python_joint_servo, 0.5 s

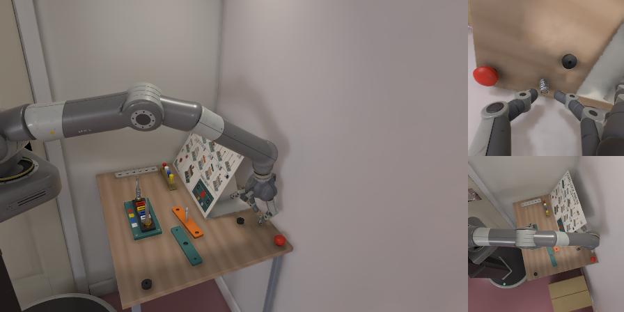R joints 53 70 18 52 -27 60 -133, 632 -521 840, 20 0 -98, 26 96 6, 30, tips 0 -28 176, 30 124 157, 0 26 178, -30 124 157. Torso joints 788. Base. Camera -228 -884 1543, 77 45 -46, 54 -84 9
arm.servo_j([0.929, 1.221, 0.318, 0.906, -0.469, 1.053, -2.314])
arm.gripper.move(0.030)
arm.move_thumb(0.000, -0.028, 0.176)
arm.move_index(0.030, 0.124, 0.157)
arm.move_middle(0.000, 0.026, 0.178)
arm.move_ring(-0.030, 0.124, 0.157)
torso.move(0.788)
base.move(0.000, 0.000, 0.000)

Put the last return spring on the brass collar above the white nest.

arm.servo_j([0.927, 1.258, 0.316, 0.893, -0.465, 1.022, -2.307])
arm.gripper.move(0.018)
arm.move_thumb(0.000, -0.021, 0.176)
arm.move_index(0.030, 0.125, 0.156)
arm.move_middle(0.000, 0.019, 0.178)
